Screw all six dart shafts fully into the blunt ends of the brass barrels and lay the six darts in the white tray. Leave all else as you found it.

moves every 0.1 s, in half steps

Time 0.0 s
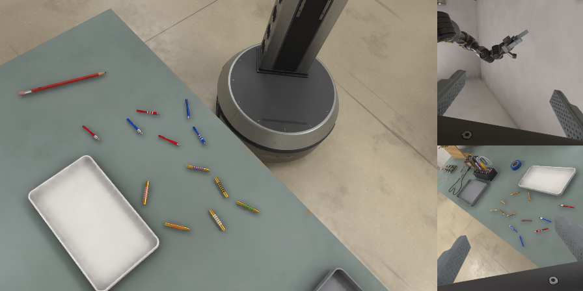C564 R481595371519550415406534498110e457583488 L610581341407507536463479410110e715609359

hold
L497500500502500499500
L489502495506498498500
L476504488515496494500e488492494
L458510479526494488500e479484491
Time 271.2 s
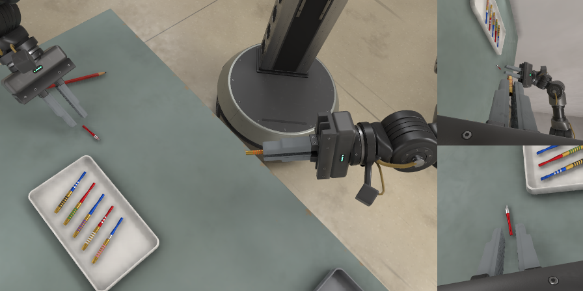C564 R453656329554571455436500423016e453593416 L535627305403525499475407529005e635617357

R518520487
R515516489
R511512492
R506506495
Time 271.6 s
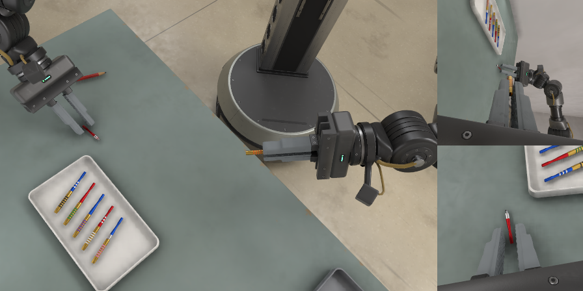C564 R455659328554571455436500423016e453594415 L535627305403525499475407529005e635617357

R503504498500500500484
hold
hold
hold
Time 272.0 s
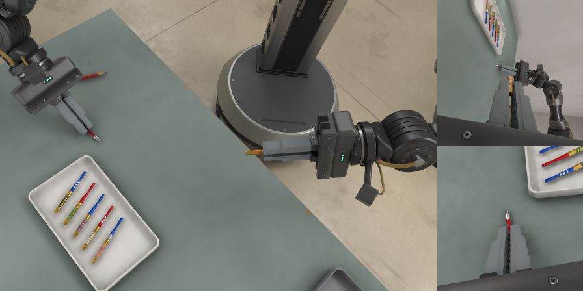C564 R456660327554571455436500423003e453595415 L535627305403525499475407529005e635617357

hold
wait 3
R500472500498500501500
R503444498494500502500
R524412485480502507500
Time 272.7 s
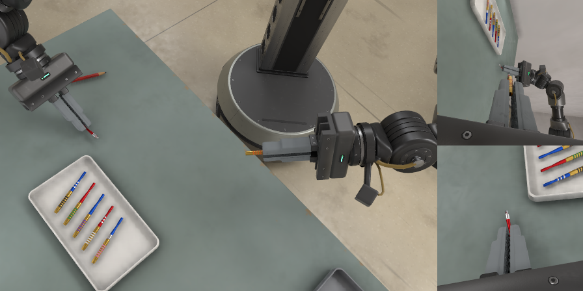C564 R455655327554571454436498423003e453593416 L534627305403525499475407529005e635617357

R549406472465506513500
R575418458447506516500
R594442449436502514500
R606464445432494512500 L500500500
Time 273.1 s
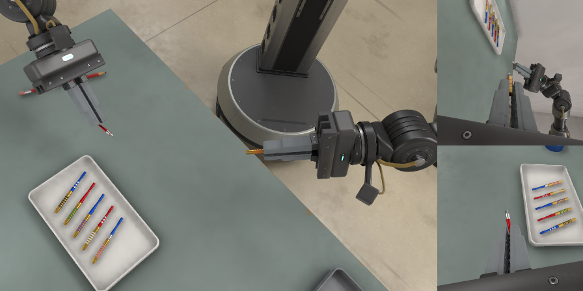C564 R468640320546559433436470429003e449596430 L535627305403525499475407529005e635617357

R610474447430486509500
R608480454433476509500
R606484462434468511500e507518465
R604486466435462515500e512514442
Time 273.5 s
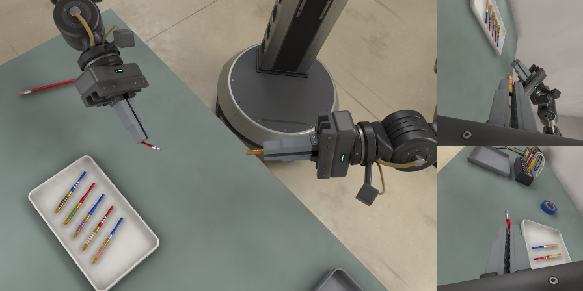C564 R489636311553530421448437442003e449601429 L535627305403525499475407529005e635617357

R602488470437460519500e520512429
R604488476441460521500e522518425
R605484481446464522500e524518428
R595484491460476517500e519508444
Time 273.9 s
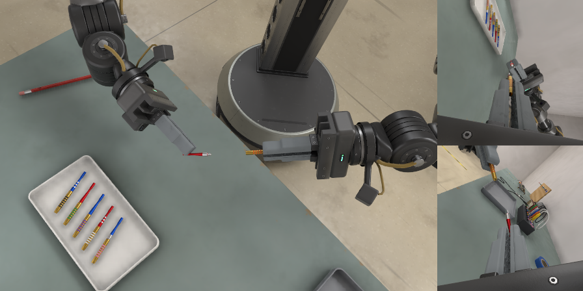C564 R506633306569510428468415459003e453604416 L535627305403525499475407529005e635618357

R575482498477486509500e513502466
R544490503e507500485
R518494501e504500495
hold
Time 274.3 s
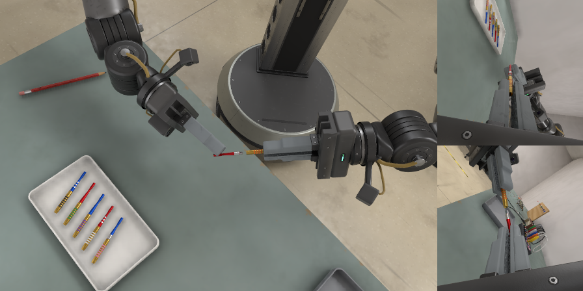C564 R519631306574504433477408469003e454604411 L535627305403525499475407529005e635617357

hold
hold
R503500500
R504498499
hold
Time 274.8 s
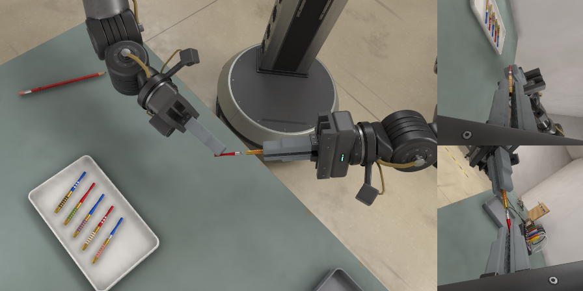C564 R519631306574504433477408469003e454604411 L535627305403525499475407529005e635617357

R503498500
R504500502
R506498501
hold
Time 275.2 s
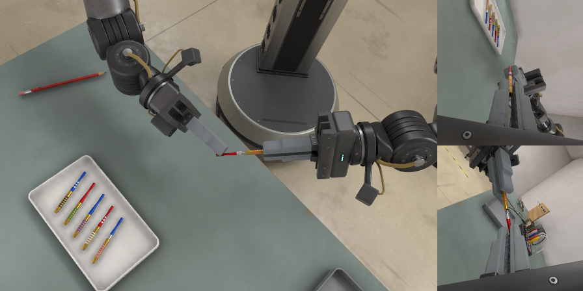C564 R520630306574504433477408469003e454604411 L535627305403525499475407529005e635617357

R504498499 L500500500493502500500
R503498500507498500500 L500500500456512500500
R503498500514496499500 L500500500413522499500
R502498499520494500500 L501498502384530500500
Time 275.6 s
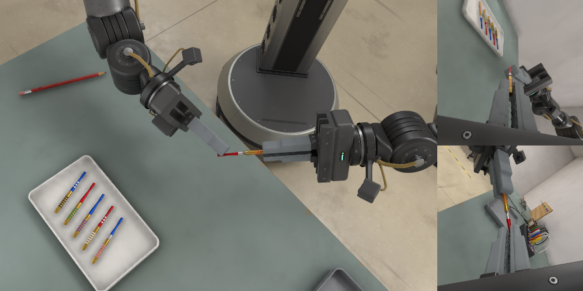C564 R520630306575507434477409465003e454603411 L534627305403525498478419554005e636617356

R503498500522494499500 L503500500378530499500
R502498499523494501500 L501500502377532498500
R500498500523496501500 L500500500379532497500
R500498500523494501500 L500498500379532497500
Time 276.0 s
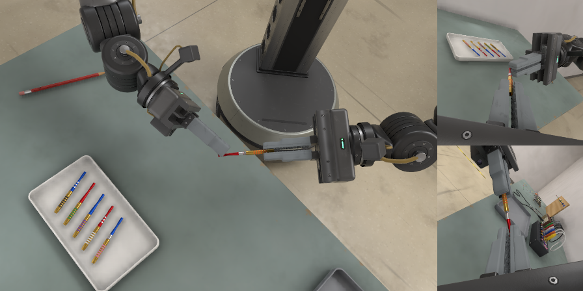C564 R520630306578517439479416451003e455599410 L535627305403525498495485599005e640617355

R500498500522494499500 L501498502380530498500
R502498499522494499500 L501498502378530499500e535492487
R502500499522496499500 L501500502380532498500
R502498499523496501500 L501500502380532498500
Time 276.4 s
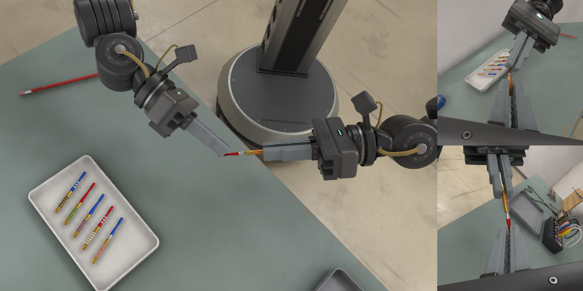C564 R520630305580525445481424438003e456596408 L535627305403525498514561578005e645615353

R500498500523496501500 L501500502380532498500
R500498500522494499500 L500500500378532499500
R502500499522494499500 L500500500378532499500
R502500499520494500500 L500500500378532499500
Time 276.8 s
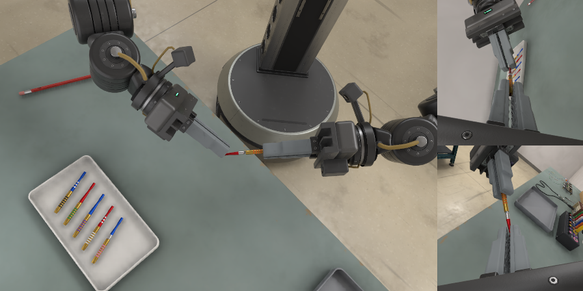C564 R520630305582533453484434427003e458593405 L535627305403525498525597505005e649611351

R502498499521494502500 L501498502380530498500
R502498499522494499500 L501498502377532498500
R502498499522496499500 L501500502380532498500
R500500497522496499500 L500500500380532498500
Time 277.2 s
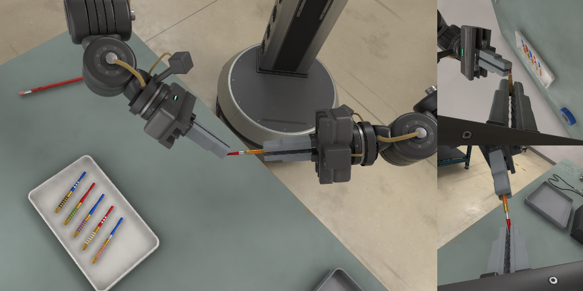C564 R520630305583539461487446417003e461590401 L535627305403525498519568429005e651606350

R499498498521496502500 L500500500381530500500
R500498500523494501500 L500500500380532498500
R502498499523494501500 L501500502382532497500
R502500499522494499500 L500500500380532498500
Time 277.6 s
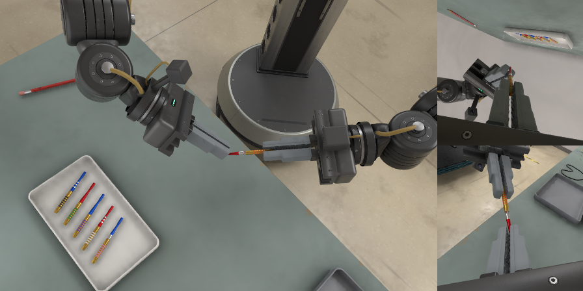C564 R520630305584545471491459409003e464587396 L535627305403525498501495400005e651601350

R502498499522496499500 L500500500380532498500
R500498500522496499500 L500500500380532498500
R502498499522494499500 L501498502378532499500
R502500499522494499500 L501500502378532499500
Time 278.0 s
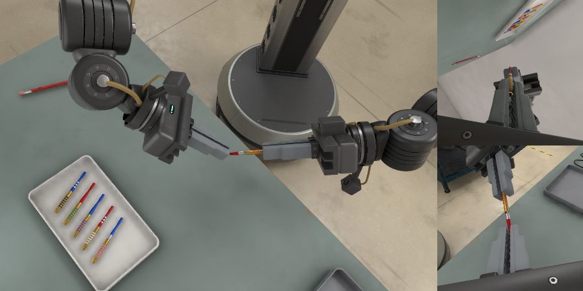C564 R520629305585548481494472404003e469585390 L535627305403525498482425437005e649596351

R502500499521494502500 L500500500380532498500
R500500500521494502500 L500500500380532498500
R500498500520496500500 L500500500387530498500
R502500499514496499500 L501500502424520498500
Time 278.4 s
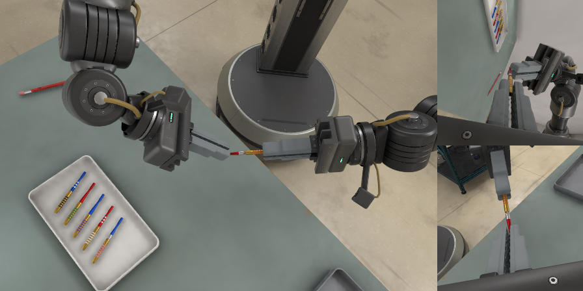C564 R520629305585551491498486401003e475583384 L535627305403525498475404513005e645593352

L500500500466508500500
R500500500 L500500500494502499500
hold
hold
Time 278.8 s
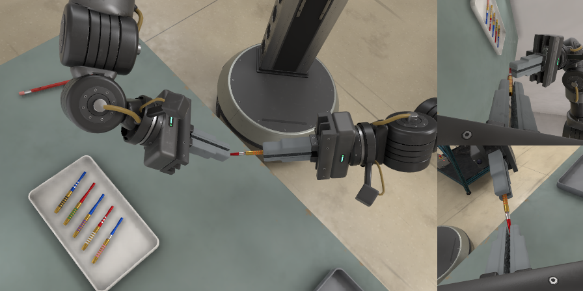C564 R520630305586551493499489401003e476583383 L535627305403525499475407529005e644592353

hold
R502498499500500500510
R502498499500500500509
hold
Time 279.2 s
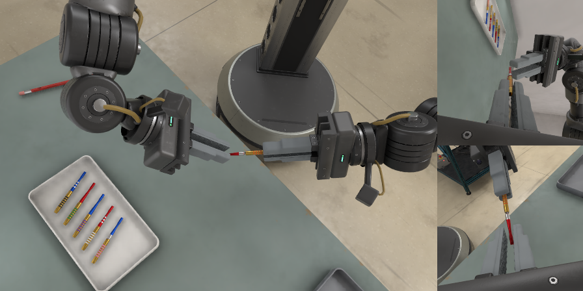C564 R520629305586551493499489401012e476583383 L535627305403525499475407528005e644592353

hold
R501502502
R500508500
R500510500
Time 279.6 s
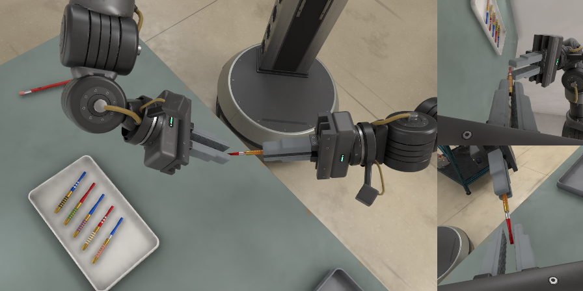C564 R520630305586551493499489401012e476583383 L535627305403525499475407528005e644592353

hold
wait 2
R501500502500500500488
hold
hold
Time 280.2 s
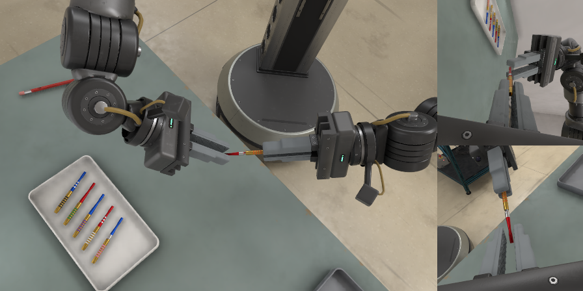C564 R520631305586551493499489401008e476584383 L535627305403525499475407528005e644592353

hold
hold
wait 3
L501498502500500500510
L501498502500500500508
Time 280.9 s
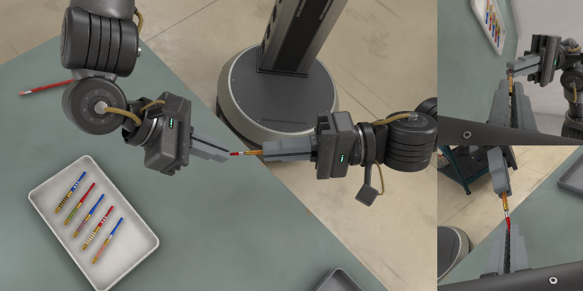C564 R520631305586551493499489401003e476584383 L535627305403526499475407528008e644592353

hold
L500500500
R502500499493502500500 L500500500524494502500
R502500499483504500500 L500500500566482502500
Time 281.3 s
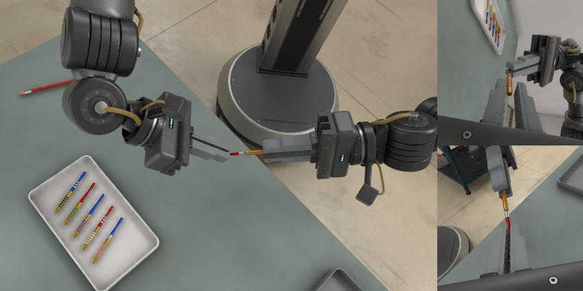C564 R520631305586551493499488401003e476584383 L535627305403525499475406524013e644592353

R500498500474508499500 L500500500604472501500
R498498501470508500500 L501498502619470500500
R498498501470508500500 L501500502620470502500
R500498500470508500500 L502500499622468501500
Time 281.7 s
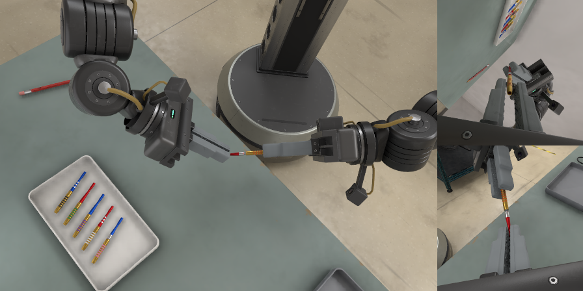C564 R520631305585548479494470405003e469586390 L535627305403525499479416451013e648596351

R500498500470508500500 L502500499620468502500
R500498500470508500500 L501500502620468502500
R498500501470508500500 L500500503620468502500
R500500500470508500500 L500498500620470502500
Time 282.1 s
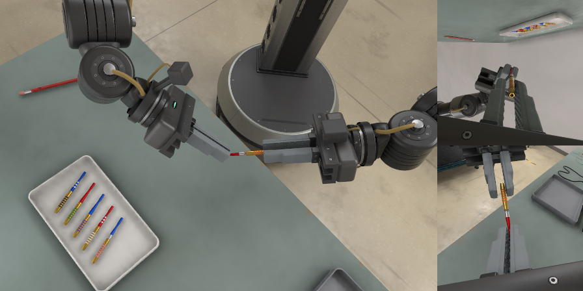C564 R520631304584543466489452413003e463589398 L535627305403525498496478402013e651600350

R500500500469508498500 L500498500622470501500
R500498500469508498500 L500500500619470500500
R501500502470508500500 L500500500622468501500
R501498502470508500500 L500500500620468502500
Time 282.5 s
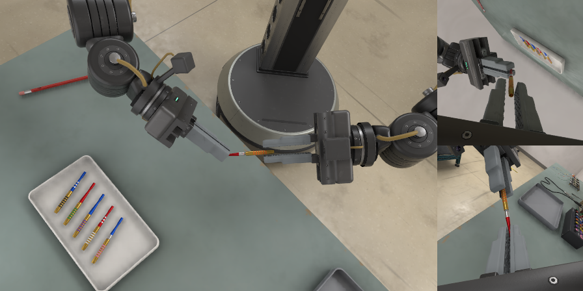C564 R520631304582534453484435425003e459593404 L535627305403525499516556418013e651606350

R500498500470508500500 L501500502622468501500
R500498500470508500500 L501500502620470502500
R500500500470508500500 L500498500620470502500
R500500500469508498500 L500500500622468501500
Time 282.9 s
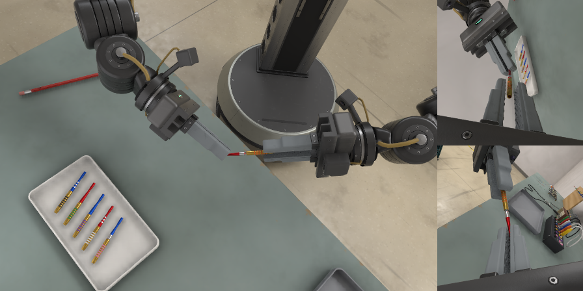C564 R520631304579524443481422441003e456598408 L535627305403524499524596488013e649612351

R500500500469508498500e495518511 L500498500620468499500e486512505
R500500500470508500500 L500500500619470500500
R501498502470508500500 L502500499622470501500
R500500500470508500500 L502500499622468501500
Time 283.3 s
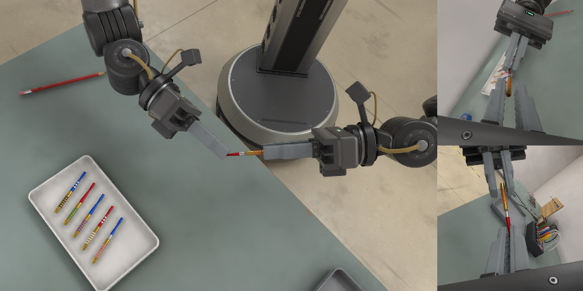C564 R520630304576511436478412459003e455601410 L535627305403525498518573566013e646614352

R500500500470506500500 L498498501620468502500
R500500500470506500500 L498500501620468502500
R501498502477506499500 L501500502596476502500
R501500502487504499500 L501500502553488501500
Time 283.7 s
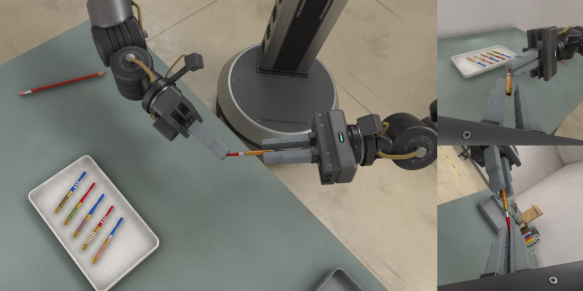C564 R520631304573498432476406477003e455606409 L535627305403525498500506600013e642617354

R501500502494502499500 L501500502517496500500
hold
L500498500500500500487
hold
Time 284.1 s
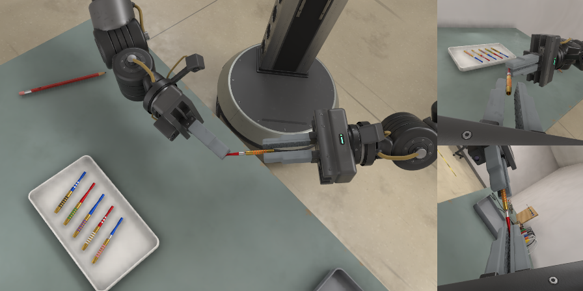C564 R520630304572496431475405480003e455607409 L535627305403525498498498600011e641617354

hold
hold
R500500500507498500500 L500498500474506499500
R502500499517496500500 L500498500433518499500
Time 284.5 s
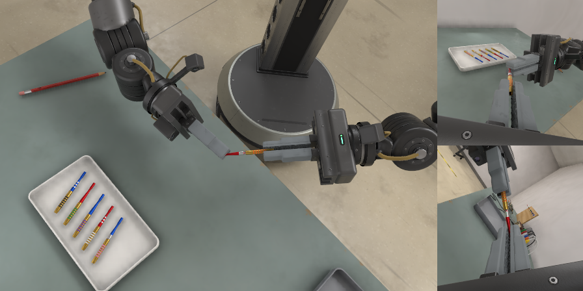C564 R520631304573497431475405479003e455607410 L535627305403525498499502600005e641617354

R502498499526494501500 L500498500396528499500
R503500500531492502500 L501498502381532500500
R503500500530492500500 L501498502378532499500
R502500499530494500500 L501500502380530498500
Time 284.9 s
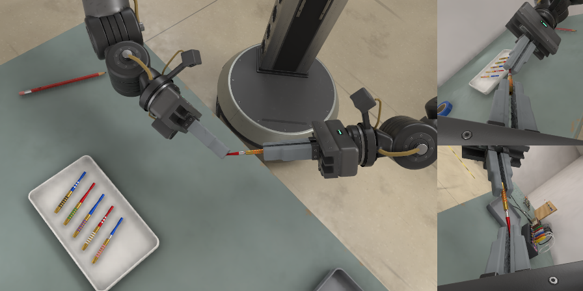C564 R520631305576509436478411460003e455602410 L535627305403525498516568571005e645615352

R502500499530494500500 L500500500380530498500
R500500500530492500500 L500500503380532498500
R502500499530492500500 L501500502377532498500
R502498499530494500500 L500500500377532498500
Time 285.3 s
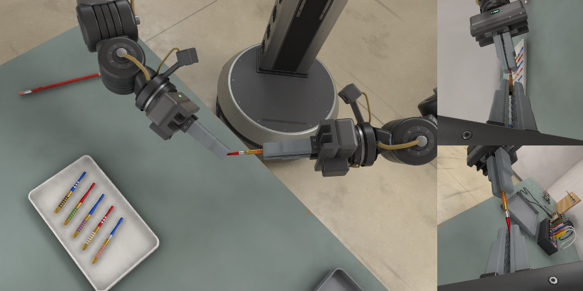C564 R520631305579522443481421442003e456598408 L535627305403525498525597496005e649611351

R502498499530494500500 L500500500380532498500
R502498499530494500500 L501498502380532498500
R502498499530492500500 L501500502380530498500
R502500499530494500500 L500500500378532499500
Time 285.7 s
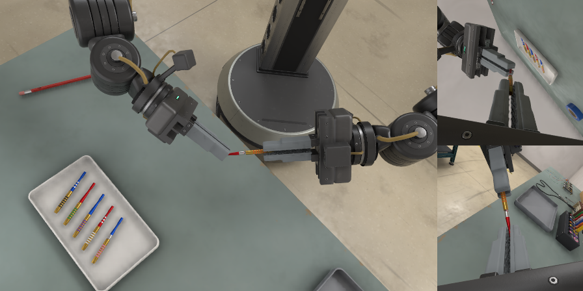C564 R520631305582534453485434426003e458594404 L535627305403525498517561423005e651606350

R502498499529494499500 L500500500380532498500
R500500500529494499500 L500500500380532498500
R500498500529492499500 L501500502380530498500
R503500500530492500500 L501500502380532498500
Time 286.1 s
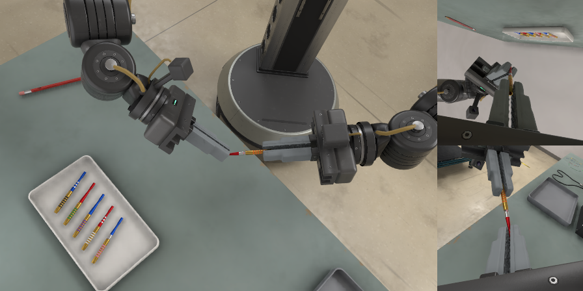C564 R520631305584542465489450414003e462590398 L534627305403525498498485401005e651601350

R503498500530492500500 L501500502380532498500
R502498499530492500500 L500500500380532498500
R500500500529492499500 L500500500380532498500
R500500500529494499500 L500500500380532498500
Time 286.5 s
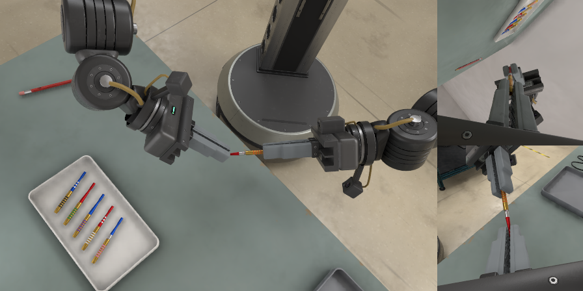C564 R520631305585548479494469405003e468586391 L535627305403525498480419445005e649596351

R501500502529494499500 L500500500380532498500
R501500502532492499500 L500500500380532498500
R503500500524492500500 L502500499404526498500
L502500499446514500500
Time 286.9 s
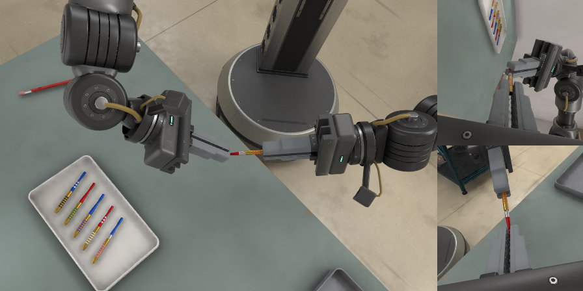C564 R520631305586551492498487401003e476584383 L535627305403525498475405521005e645593352

L500500500483504500500
R500500503500500500500
hold
hold
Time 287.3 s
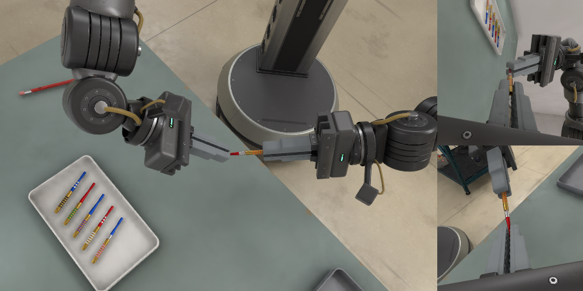C564 R520631305586551493498489401003e476584383 L535627305403525498475407529005e644592353

hold
R503500500
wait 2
R503500500 L500500500500500500510
L500500500500500500508
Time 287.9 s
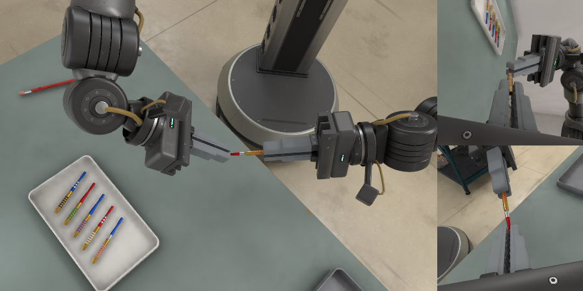C564 R521631305586551493499489401003e476584383 L535627305403525498475407528005e644592353

hold
hold
R500500500494502499500 L500500500524494502500
R500500500483504500500 L500500500567482501500
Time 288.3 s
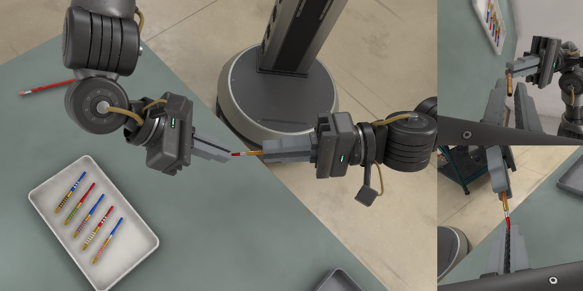C564 R521631305586551492498487401003e476584383 L535627305403525498475405519013e644593352

R500500500474508499500 L501500502604472501500
R498496501470508500500 L501496502619470500500
R498498501470508500500 L501498502620470502500
R500498500470508500500 L500500500620468502500
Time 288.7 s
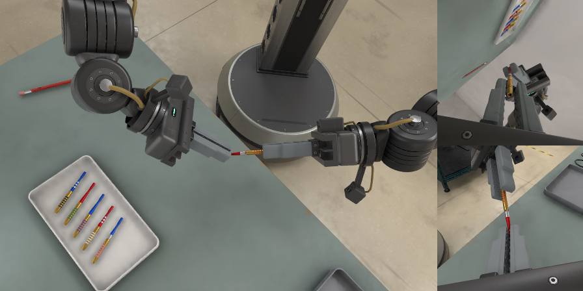C564 R521631305585548478493468406003e469586390 L535627305403525499480421442013e648596351

R500500500470508500500 L500500500620468502500e513516498
R500498500470508500500 L501500502620468502500
R500498500470508500500 L501498502620468502500
R500498500469508498500 L502498499622468501500
